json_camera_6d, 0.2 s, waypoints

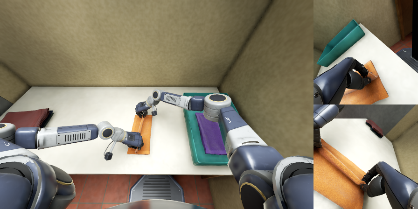R -107 84 765, -4 62 78, -100 -2 -4, 2, tips 16 34 125, 20 52 126, 6 51 126, -13 47 122, -27 49 109. L -118 254 631, 0 62 79, -100 0 0, 0, tips 17 -40 125, 22 -56 127, 8 -53 127, -13 -48 122, -27 -48 109. Base. Head 0 52. Camera 694, 0 -62 -79
{"right": {"position": [-0.107, 0.084, 0.765], "rotation": [0.006, 0.786, -0.619, -0.999, -0.023, -0.039], "gripper": 0.002, "thumb": [0.016, 0.034, 0.125], "index": [0.020, 0.052, 0.126], "middle": [0.006, 0.051, 0.126], "ring": [-0.013, 0.047, 0.122], "little": [-0.027, 0.049, 0.109]}, "left": {"position": [-0.118, 0.254, 0.631], "rotation": [0.004, 0.786, -0.619, -1.000, 0.003, -0.003], "gripper": 0.000, "thumb": [0.017, -0.040, 0.125], "index": [0.022, -0.056, 0.127], "middle": [0.008, -0.053, 0.127], "ring": [-0.013, -0.048, 0.122], "little": [-0.027, -0.048, 0.109]}, "base": [0.000, 0.000, 0.000], "head": [0.001, 0.902]}

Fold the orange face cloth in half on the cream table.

{"right": {"position": [-0.111, 0.085, 0.767], "rotation": [0.006, 0.787, -0.617, -0.999, -0.023, -0.039], "gripper": 0.000, "thumb": [0.021, 0.074, 0.103], "index": [0.019, 0.030, 0.115], "middle": [0.005, 0.036, 0.118], "ring": [-0.013, 0.047, 0.122], "little": [-0.027, 0.049, 0.109]}, "left": {"position": [-0.122, 0.256, 0.633], "rotation": [0.005, 0.785, -0.620, -1.000, 0.002, -0.005], "gripper": 0.000, "thumb": [0.021, -0.080, 0.102], "index": [0.019, -0.031, 0.115], "middle": [0.005, -0.038, 0.119], "ring": [-0.013, -0.047, 0.122], "little": [-0.027, -0.049, 0.109]}, "base": [0.000, 0.000, 0.000], "head": [0.001, 0.902]}
